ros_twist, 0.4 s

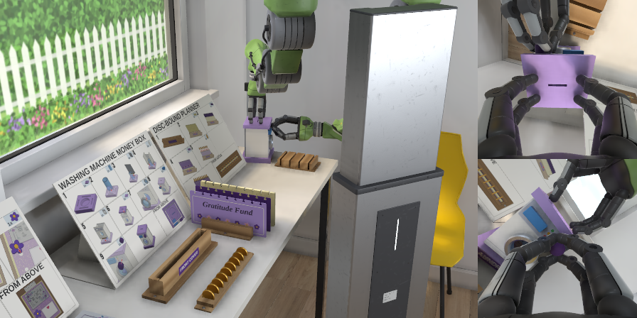R 618 -39 117, 54 84 2, 47 -32 82, 0, tips 19 -5 145, 18 4 146, -18 5 146, -18 -4 146. L 629 31 163, 1 0 -100, -84 54 -1, 56, tips 19 35 146, 18 -37 146, -18 -36 146, -18 36 146. Base. Camera -1189 886 812, 85 -36 -38, -40 -92 -1

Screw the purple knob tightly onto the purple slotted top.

right_twist: {linear: {x: -0.003, y: 0.001, z: -0.004}, angular: {x: 1.12, y: 1.77, z: 0.00}}
right_gripper: {position: 0.001}
right_thumb: {thumb_x: 0.000, thumb_y: 0.000, thumb_z: 0.000}
right_index: {index_x: 0.000, index_y: 0.000, index_z: 0.000}
right_middle: {middle_x: 0.000, middle_y: 0.000, middle_z: 0.000}
right_ring: {ring_x: 0.000, ring_y: 0.000, ring_z: 0.000}
left_twist: {linear: {x: 0.000, y: 0.000, z: 0.000}, angular: {x: 0.00, y: 0.00, z: 0.00}}
left_gripper: {position: 0.055}
left_thumb: {thumb_x: 0.000, thumb_y: 0.000, thumb_z: 0.000}
left_index: {index_x: 0.000, index_y: 0.000, index_z: 0.000}
left_middle: {middle_x: 0.000, middle_y: 0.000, middle_z: 0.000}
left_ring: {ring_x: 0.000, ring_y: 0.000, ring_z: 0.000}
cmd_vel: {linear: {x: 0.000, y: 0.000}, angular: {z: 0.000}}
